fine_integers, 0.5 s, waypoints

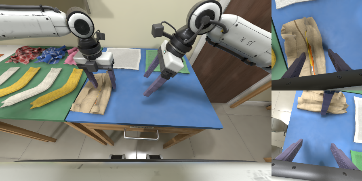R 422 -49 882, 2 42 -91, 100 -6 -1, 101. L 448 152 839, 0 0 -100, -6 -100 0, 80. Base. Head 0 52. Camera 145 0 1182, 62 0 -78, 0 -100 0
42248,-4910,88156,-20489,-19199,-4376,10110,44795,15179,83869,-31397,979,-38,8037,0,0,0,13,9010

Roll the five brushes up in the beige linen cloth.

42246,-4906,88160,-20511,-19186,-4354,10111,44772,15188,81711,-31402,989,-35,8037,-1,2,3,35,9011
